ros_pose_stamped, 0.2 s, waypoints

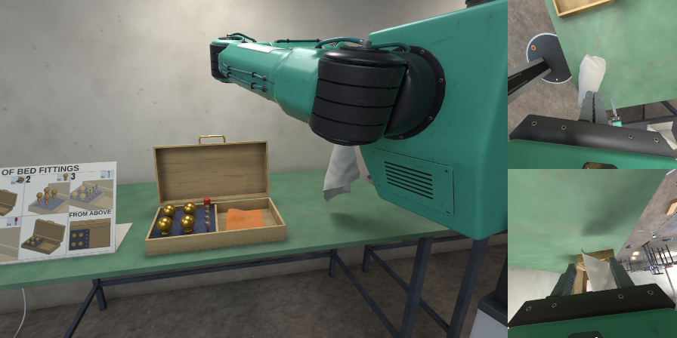R 457 -276 151, 18 77 -62, -97 22 0, 60. L 492 -87 386, -5 -7 -100, 80 -60 0, 2. Base. Camera -212 520 494, 88 -37 -30, -39 -92 -2
right_pose: {position: {x: 0.4569, y: -0.2765, z: 0.1511}, orientation: {x: -0.561, y: 0.702, z: 0.271, w: 0.344}}
right_gripper: {position: 0.0603}
left_pose: {position: {x: 0.4916, y: -0.0867, z: 0.3856}, orientation: {x: 0.894, y: 0.445, z: -0.040, w: 0.019}}
left_gripper: {position: 0.0016}
base: {forward: 0.0000, left: 0.0000, turn_left: 0.000}

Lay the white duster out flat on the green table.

right_pose: {position: {x: 0.4603, y: -0.2772, z: 0.1522}, orientation: {x: -0.561, y: 0.703, z: 0.271, w: 0.343}}
left_pose: {position: {x: 0.4918, y: -0.0869, z: 0.3853}, orientation: {x: 0.920, y: 0.389, z: -0.041, w: 0.019}}
left_gripper: {position: 0.0000}
base: {forward: -0.0002, left: 0.0003, turn_left: 0.000}
